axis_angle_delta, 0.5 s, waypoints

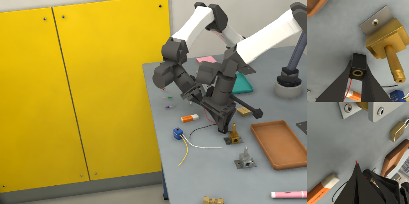R 355 31 881, -43 57 -70, -83 6 55, 0. L 337 157 871, 15 -23 -96, 85 52 0, 22. Camera 773 1131 1607, -17 -84 -51, -97 25 -8

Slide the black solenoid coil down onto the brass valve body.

right position: 0.0 0.2 0.4; rotation: -0.20 0.43 -0.88 0.5
left position: -0.4 0.2 0.9; rotation: 0.48 0.31 0.82 0.9; gripper: 1.2
